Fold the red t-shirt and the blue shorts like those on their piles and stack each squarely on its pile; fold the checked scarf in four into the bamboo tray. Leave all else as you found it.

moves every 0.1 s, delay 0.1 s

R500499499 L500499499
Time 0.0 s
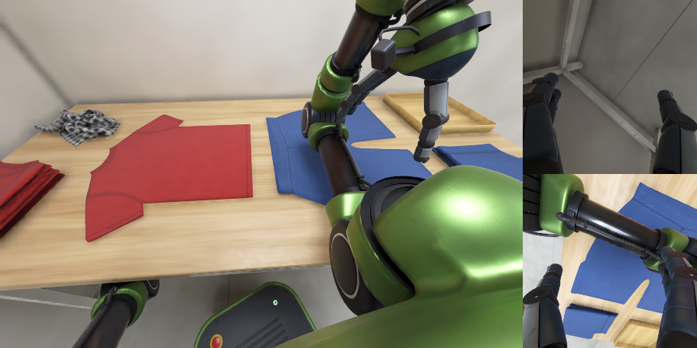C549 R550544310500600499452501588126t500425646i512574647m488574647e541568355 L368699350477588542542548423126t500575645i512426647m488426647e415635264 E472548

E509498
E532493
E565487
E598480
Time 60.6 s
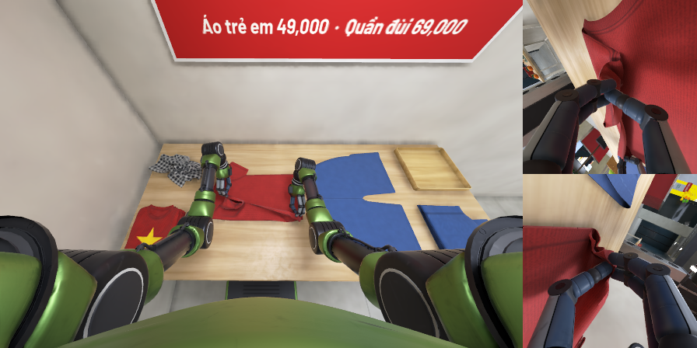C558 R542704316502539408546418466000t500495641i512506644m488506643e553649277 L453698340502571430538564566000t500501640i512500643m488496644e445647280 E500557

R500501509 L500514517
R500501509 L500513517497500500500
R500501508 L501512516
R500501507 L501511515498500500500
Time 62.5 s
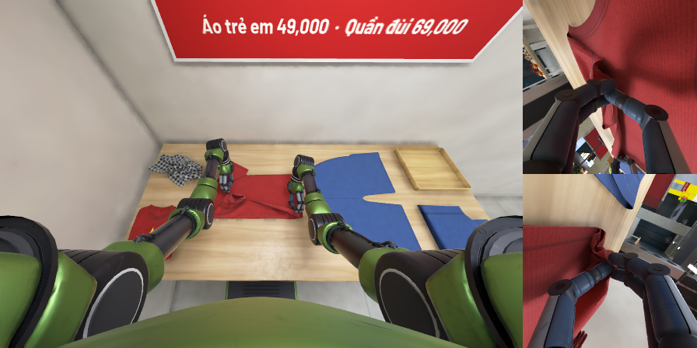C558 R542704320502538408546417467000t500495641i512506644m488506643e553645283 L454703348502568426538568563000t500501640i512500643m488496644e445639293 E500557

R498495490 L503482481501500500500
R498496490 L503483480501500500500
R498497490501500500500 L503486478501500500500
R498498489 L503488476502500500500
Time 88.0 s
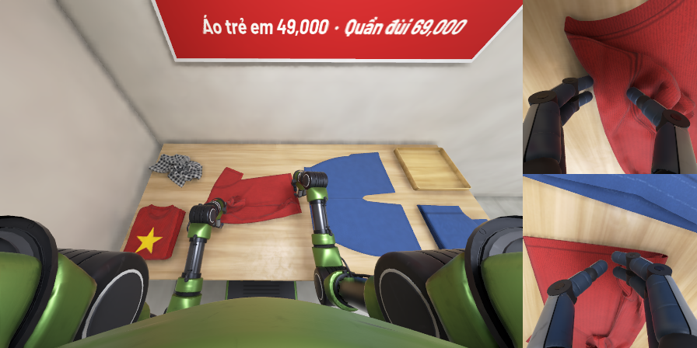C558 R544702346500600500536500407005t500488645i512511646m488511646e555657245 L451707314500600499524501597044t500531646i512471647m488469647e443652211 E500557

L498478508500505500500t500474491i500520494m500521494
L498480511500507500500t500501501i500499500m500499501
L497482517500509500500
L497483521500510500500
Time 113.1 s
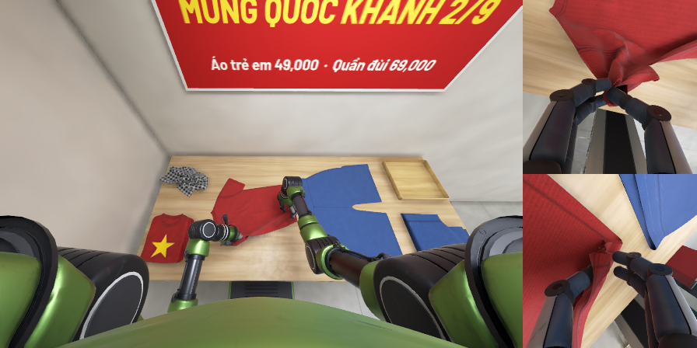C558 R539736326530582451571447454008t500486645i512511647m488511647e550653265 L466710287500600500598500519000t500505641i512493644m488494644e441648198 E500557

Rt500505500i500494499m500494499
Rt500505500i500494500m500494500
Rt500505500i500494500m500494500
Rt500506500
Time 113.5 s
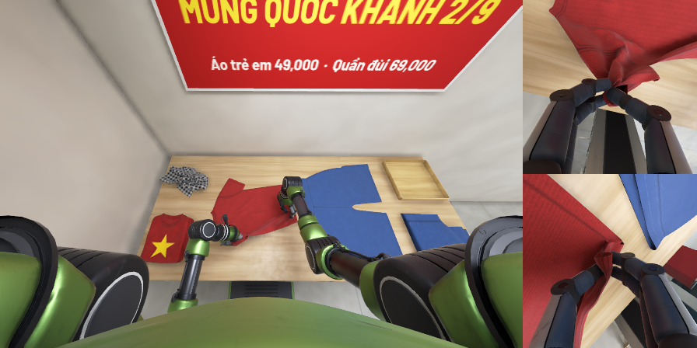C558 R539736326530582451571447454000t500491646i512505648m488505648e550653265 L466710287500600500598500519000t500505641i512493644m488494644e441648198 E500557

Rt500507497i500494497m500494497
Rt500520490i500484492m500484492
Rt500531480i500475485m500474485
Rt500534477i500472483m500472483
hold
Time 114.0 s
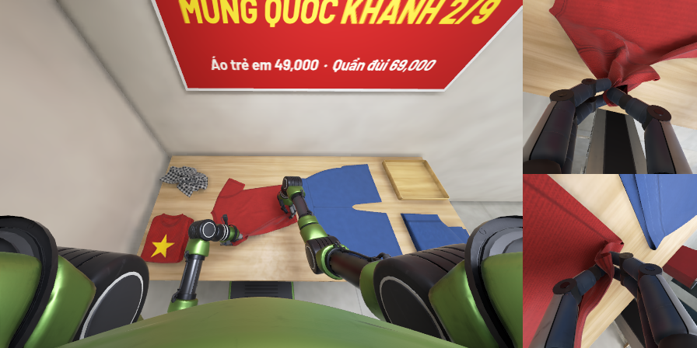C558 R539736326530582451571447454000t500493646i512503647m488503647e550653265 L466710287500600500598500519000t500505641i512493644m488494644e441648198 E500557

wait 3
R501497498501502501500
R501495496503503502500
R503492494505505503500
R504489492507507504500
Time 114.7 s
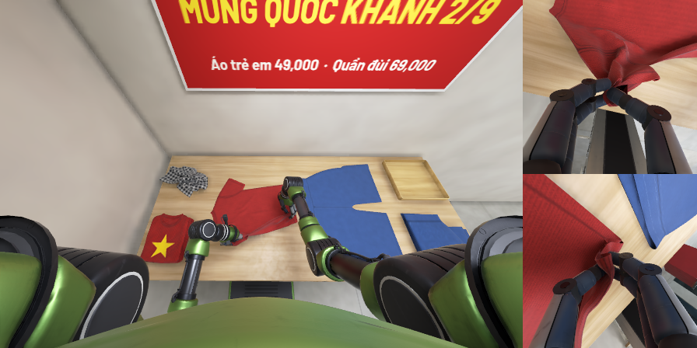C558 R539735326528583452571448452000t500493646i512503647m488503647e550653264 L466710287500600500598500519000t500505641i512493644m488494644e441648198 E500557

R506488489509509505500
R506487487511510506500
R507489485512511507500
R507491484512511507500
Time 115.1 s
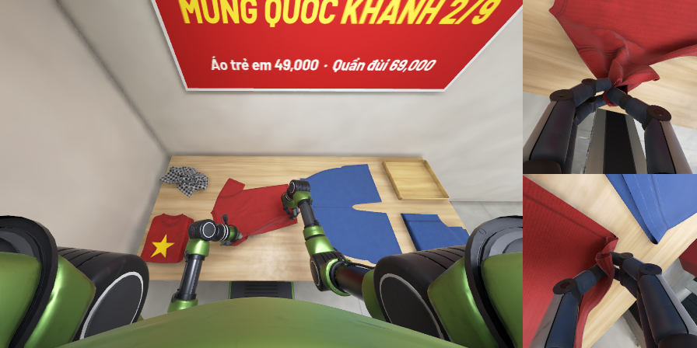C558 R541732323519589459569458441000t500493646i512503647m488503647e553655254 L466710287500600500598500519000t500505641i512493644m488494644e441648198 E500557

R506494483513511506500
R506496482514510505500
R506498481515509504500t500532478
R506499479516509503500
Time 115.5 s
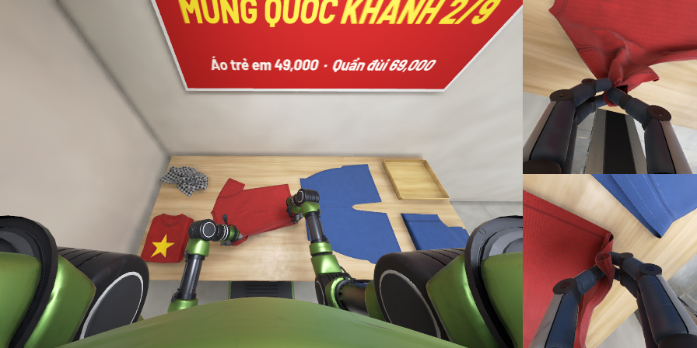C558 R542730318508595470563472428000t500493646i512503647m488503647e555657240 L465710287500600500598500519000t500505641i512493644m488494644e441648198 E500557

R505501478516508503500
R505502478516508503500
R505503479515507503500
R505504480513507502500
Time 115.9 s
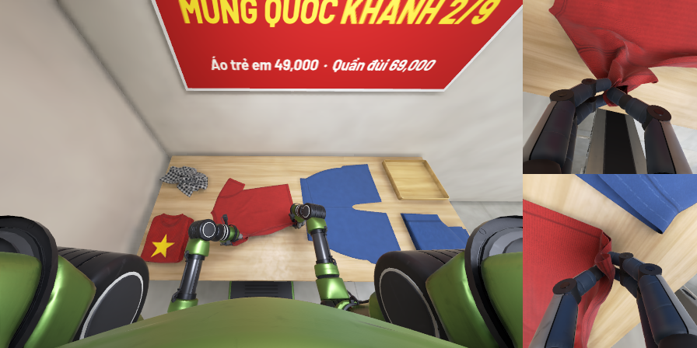C558 R544731313502599487557488419000t500494646i512503647m488503647e555655224 L465710288500600500598500519000t500505641i512493644m488494644e441648198 E500557

R504504484511506502500
R503504487508504501500
R501503492505503501500
hold
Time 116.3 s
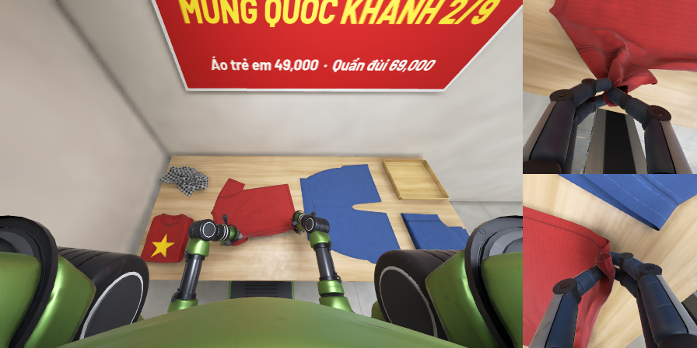C558 R545732308500600498552499415000t500494645i512503647m488503647e555652212 L465710288500600500598500519000t500505641i512493644m488494644e441648199 E500557

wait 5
R500500500
hold
hold
hold
R500500500
hold
hold
hold
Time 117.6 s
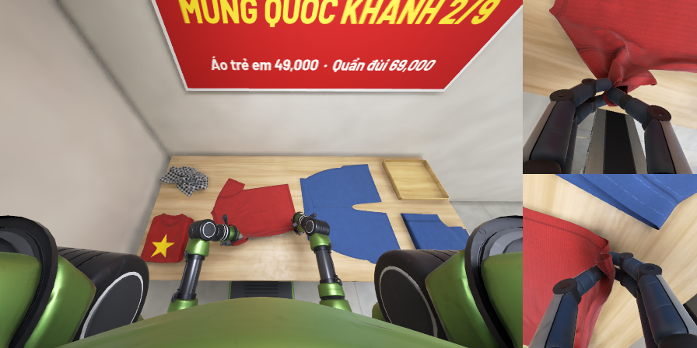C558 R545732307499600500551500414000t500494645i512503647m488503647e555652210 L465710288500600500598500519000t500505641i512493644m488494644e441648198 E500557

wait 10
R500500500499500499500 L500501502499500500500
R500500500497500499500 L500502504
R500501501494499499500 L499504507497500500500
R500502502491499499500 L498505509496500499500
R500502503488500498500 L497508512495500499500
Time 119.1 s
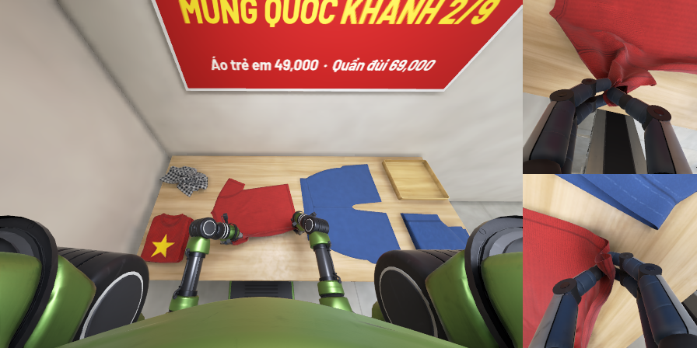C558 R545733308500600496552496414000t500494645i512503647m488503647e555652212 L465711289500600498598500519000t500505641i512493644m488494644e441648200 E500557

R500502504486500498500 L497509516495499499500
R500502504485500497500 L497511517494499499500
R500502504485500497500 L497511518494500499500
R500502504485500497500 L497512518494500499500
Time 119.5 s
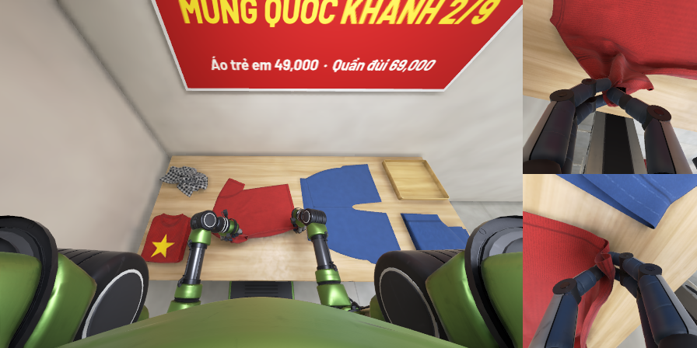C558 R545733308503598481552482416000t500494645i512503647m488503647e555654220 L464714294501600492598500520000t500505641i512493644m488494644e443651207 E500557

R500502504485500498500 L497512519494500499500
R500503505485500498500 L496513520494500499500
R500503505484500498500 L496514520494500499500
R499503506484500498500 L496515521494500499500
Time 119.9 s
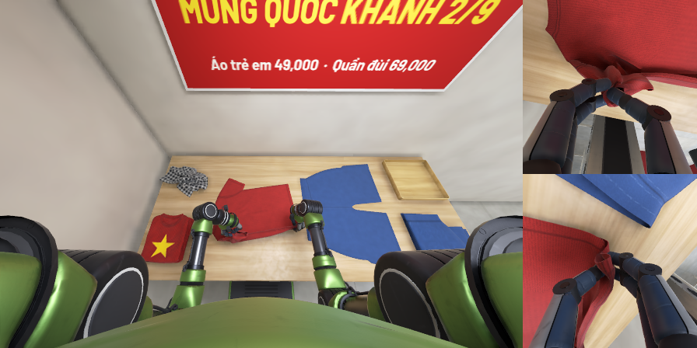C558 R545734309506594465551467420000t500494645i512503647m488503647e555656230 L463718300503599486598500520000t500505641i512493644m488494644e444654217 E500557

R499503506485500497500 L496515521494500499500
R499504507485500498500 L496515522494500500500
R499504507485500498500 L496516522494500500500
R499504507485500498500 L496516523494500499500
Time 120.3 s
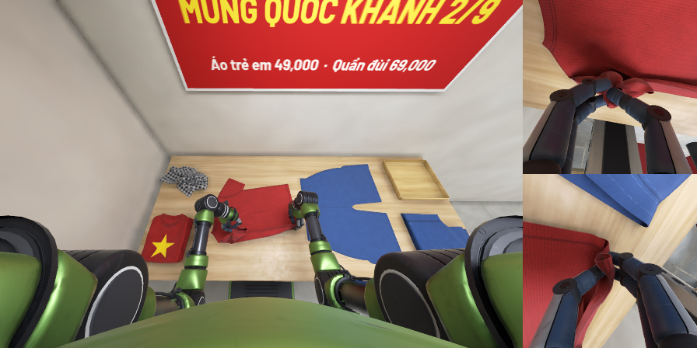C558 R545736311508586450550453427000t500494645i512503647m488503647e555657242 L462723306504598479598501520000t500505641i512493644m488494644e445656228 E500557

R499504508485500497500 L496517524495500499500
R499504509485500497500 L496517525495500499500
R499504509485500498500 L495518526496500499500
R499504509485500498500 L495518528496500499500
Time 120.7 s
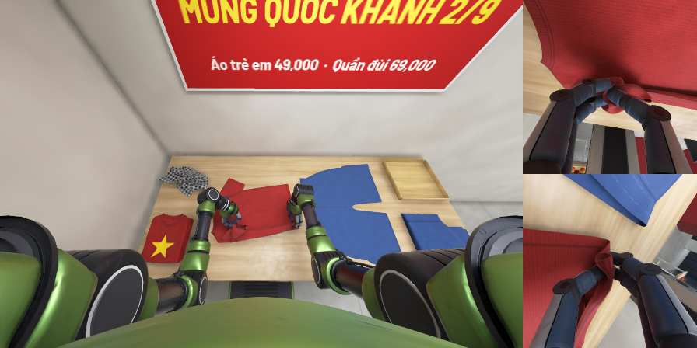C558 R545737313511576436548440436000t500494645i512503647m488503647e554655255 L461729314505596472598501520000t500505641i512493644m488494644e444657240 E500557

R498504510485500498500 L495519529496500500500
R498503510486500498500 L495518527497500500500
R498502509488500498500 L496516525497500500500i500519490
R499502507490500498500 L496513520
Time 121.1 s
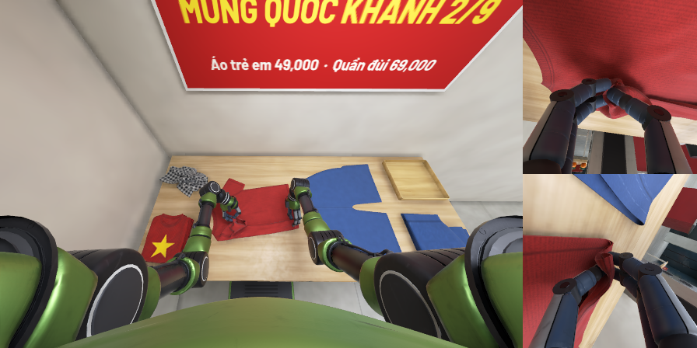C558 R544738316512564424547429447000t500494645i512503647m488503647e552651270 L459735323505595468598501520000t500505641i512493644m488494644e444655253 E500557

R499501505493500499500 L497509515499500500500
L498505509
L499502504500500500500
hold
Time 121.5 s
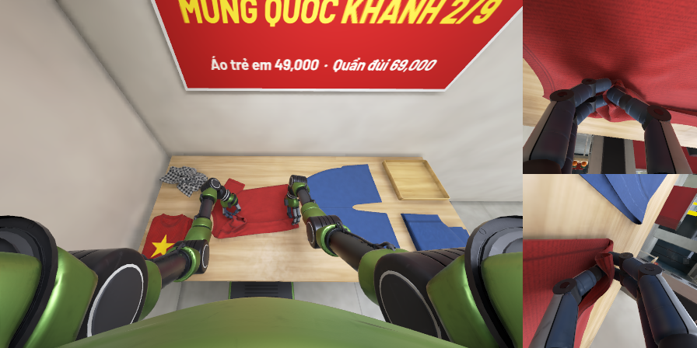C558 R544739317513558419546424453000t500494645i512503647m488503647e551646281 L458738327505594466598501520000t500505641i512493644m488494644e443653262 E500557

hold
hold
hold
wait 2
R501499498
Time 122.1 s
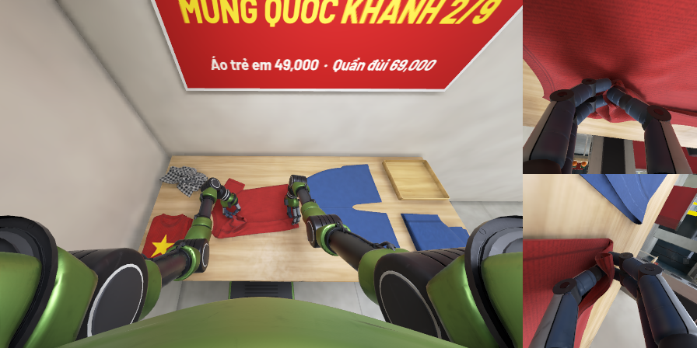C558 R544739318513558419546424453000t500494645i512503647m488503647e551646282 L458738328505594466598501520000t500505641i512493644m488494644e443653263 E500557

hold
hold
hold
hold
R500499502499500500500 L498501503
